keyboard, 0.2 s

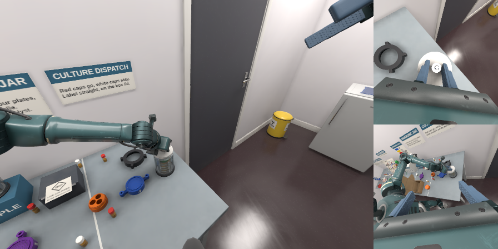R 212 -3 258, -77 61 21, 47 31 82, 110. L -106 423 444, 13 81 57, 97 1 -23, 30. Base. Head 2 34. Camera 565, 0 56 83, 100 0 0

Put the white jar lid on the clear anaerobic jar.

R> a18 f33 w13 i2 q1 j2 L> z36
